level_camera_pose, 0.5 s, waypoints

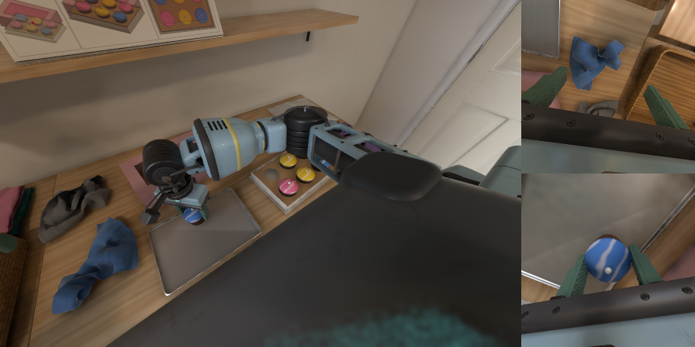R -189 455 234, 0 100 0, -98 0 18, 57. L -417 255 48, 0 100 0, -81 0 -58, 110. Base. Head -35 50. Camera 511, 0 77 64, 100 0 0
R453614308500600500402500518057 L396564262500600500419500442110 B500500500 E500500

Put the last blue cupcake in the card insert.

R458597312500600500402500518057 L396564262500600500418500443110
